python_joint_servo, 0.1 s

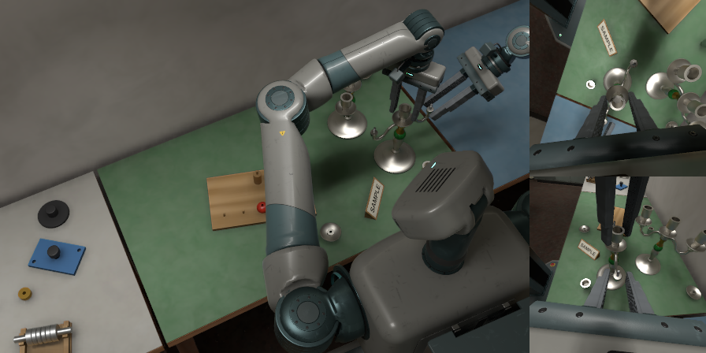R joints 93 79 -96 110 -46 60 -66, 518 -313 155, 9 76 -64, 99 -11 0, 34. L joints 97 -14 -80 75 95 -99 -143, 514 -227 195, 0 0 -100, 80 60 0, 45. Torso joints 686. Base. Camera -280 407 1388, 53 -17 -83, -38 -92 -5
right.servo_j([1.617, 1.371, -1.673, 1.917, -0.802, 1.039, -1.155])
right.gripper.move(0.034)
left.servo_j([1.699, -0.238, -1.404, 1.311, 1.653, -1.735, -2.501])
left.gripper.move(0.045)
torso.move(0.686)
base.move(0.000, 0.000, 0.000)

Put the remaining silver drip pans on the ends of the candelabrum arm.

right.servo_j([1.666, 1.364, -1.648, 1.836, -0.790, 1.176, -1.176])
left.servo_j([1.775, -0.213, -1.401, 1.327, 1.734, -1.733, -2.451])
torso.move(0.684)
